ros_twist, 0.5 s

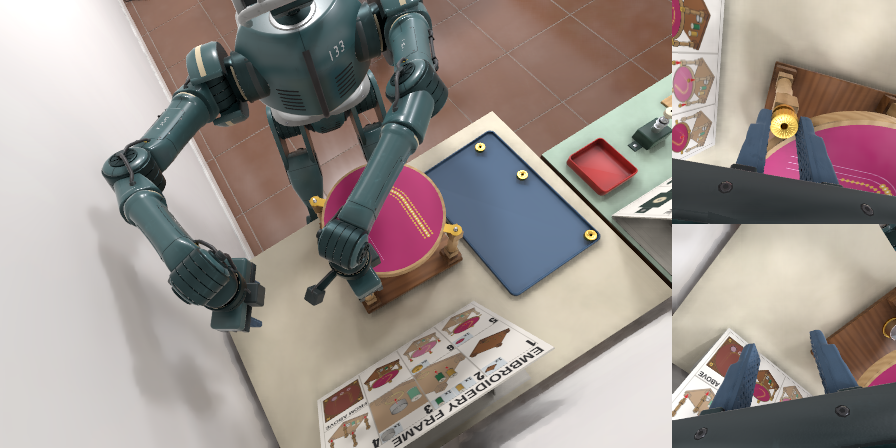R 568 -233 278, 0 0 -100, -95 30 0, 48. L 562 -41 207, 1 0 -100, -97 -25 0, 24. Base. Camera 785 -4 982, -42 -6 -91, 27 95 -18

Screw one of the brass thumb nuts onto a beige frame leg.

right_twist: {linear: {x: 0.000, y: 0.000, z: 0.000}, angular: {x: 0.00, y: 0.00, z: 0.00}}
right_gripper: {position: 0.048}
left_twist: {linear: {x: 0.000, y: 0.000, z: 0.000}, angular: {x: 0.00, y: 0.00, z: -1.70}}
left_gripper: {position: 0.000}
cmd_vel: {linear: {x: 0.000, y: 0.000}, angular: {z: 0.000}}
